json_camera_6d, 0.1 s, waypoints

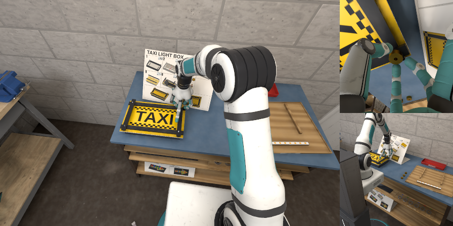R 65 -44 917, -1 60 80, 100 -4 4, 31, tips 0 -24 147, 112 -37 130, 14 19 146, -14 19 146, -111 -36 131. Base. Head 8 53. Camera 796, 0 -60 -80
{"arm": {"position": [0.065, -0.044, 0.917], "rotation": [-0.055, -0.802, 0.595, 0.998, -0.040, 0.038], "gripper": 0.031, "thumb": [0.000, -0.024, 0.147], "index": [0.112, -0.037, 0.130], "middle": [0.014, 0.019, 0.146], "ring": [-0.014, 0.019, 0.146], "little": [-0.111, -0.036, 0.131]}, "base": [0.000, 0.000, 0.000], "head": [0.140, 0.926]}

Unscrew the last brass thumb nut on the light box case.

{"arm": {"position": [0.065, -0.044, 0.917], "rotation": [-0.084, -0.799, 0.595, 0.996, -0.064, 0.054], "gripper": 0.020, "thumb": [0.000, -0.017, 0.147], "index": [0.113, -0.037, 0.129], "middle": [0.012, 0.015, 0.146], "ring": [-0.011, 0.015, 0.146], "little": [-0.112, -0.037, 0.130]}, "base": [0.000, 0.000, 0.000], "head": [0.138, 0.926]}
